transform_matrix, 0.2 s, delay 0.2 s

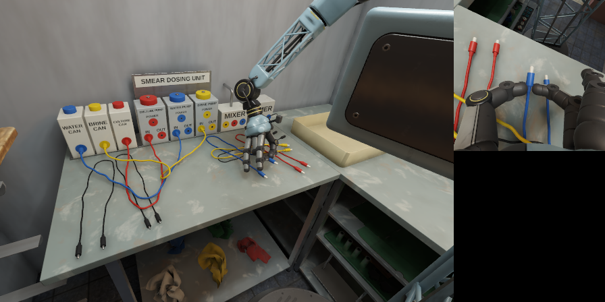R 478 -202 851, -60 5 -80, -8 99 11, 7, tips 0 -15 159, 30 106 171, 0 15 159, -30 107 169. Camera 119 391 1332, 59 -58 -56, -67 -74 7
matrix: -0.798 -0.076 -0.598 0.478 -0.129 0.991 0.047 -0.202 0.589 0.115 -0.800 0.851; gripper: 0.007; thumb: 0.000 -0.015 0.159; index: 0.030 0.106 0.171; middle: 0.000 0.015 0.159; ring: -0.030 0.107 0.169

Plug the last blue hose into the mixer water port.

matrix: -0.731 -0.337 -0.593 0.420 -0.339 0.934 -0.112 -0.211 0.592 0.119 -0.797 0.858; gripper: 0.000; thumb: 0.000 0.006 0.143; index: 0.030 0.098 0.175; middle: 0.000 -0.015 0.139; ring: -0.030 0.095 0.176
